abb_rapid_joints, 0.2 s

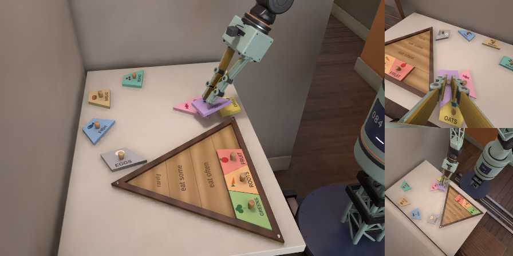R joints 31 45 143 -40 -39 -10, 606 -190 94, 52 16 -84, 30 -95 1, 14. Torso joints 153. Camera 787 665 698, -11 -75 -65, -99 14 0
MoveAbsJ [31.2,44.8,143.2,-40.2,-38.6,-10.4], vmax, fine, tool0;
g_MoveTo 14.4;
Set_torso [152.5];

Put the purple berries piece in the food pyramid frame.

MoveAbsJ [32.2,44.8,141.5,-52.1,-36.7,-9.1], vmax, fine, tool0;
g_MoveTo 0.4;
